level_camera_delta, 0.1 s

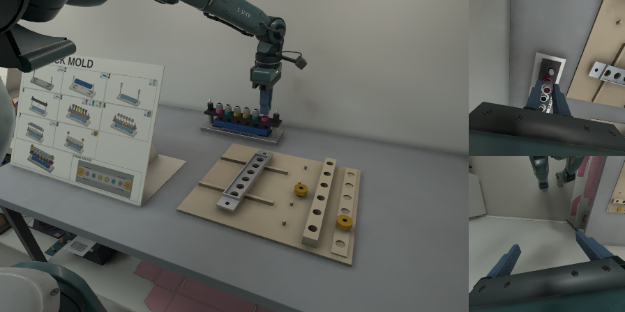R 61 -67 -117, 0 100 0, 8 0 100, 110. L 88 327 766, 0 100 0, -41 0 -91, 21. Base. Camera 425, 0 54 84, 100 0 0

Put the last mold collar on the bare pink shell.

L500502500500500500489 B500500500
